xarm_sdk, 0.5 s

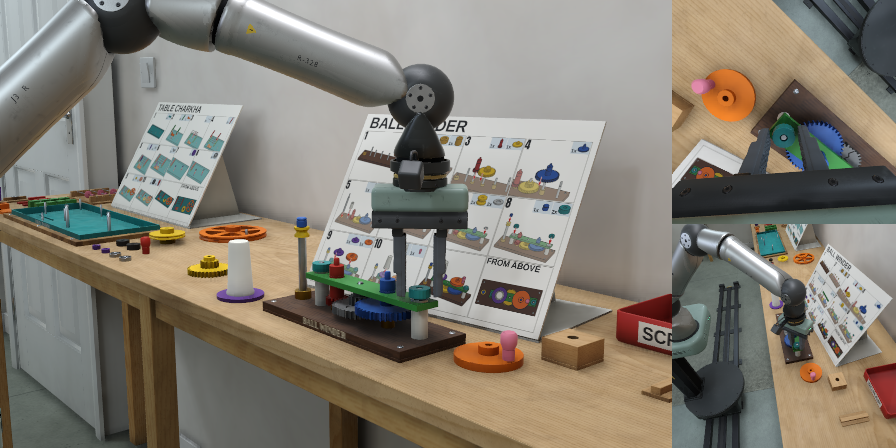R 566 -306 79, 0 0 -100, -72 70 0, 32. Base. Camera -102 -1028 328, 59 79 -17, 80 -60 -1
arm.set_servo_cartesian([566.0, -305.6, 78.6, 180.0, -0.2, -134.1])
arm.set_gripper_position(249)
base.move(0.0, 0.0, 0.0)

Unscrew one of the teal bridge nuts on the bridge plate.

arm.set_servo_cartesian([565.7, -305.5, 78.2, 180.0, -0.1, -139.0])
arm.set_gripper_position(94)
